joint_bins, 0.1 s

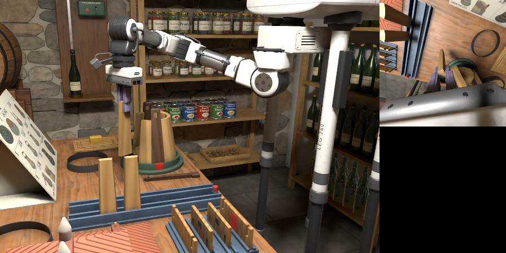R joints 55 103 -77 102 -75 100 19, 724 -22 262, 2 -1 -100, 50 -86 2, 12. Torso joints 665. Base. Camera 893 978 502, -34 -90 -29, -94 35 2

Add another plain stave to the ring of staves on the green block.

141 130 124 130 129 121 104 1 128 128 128 128
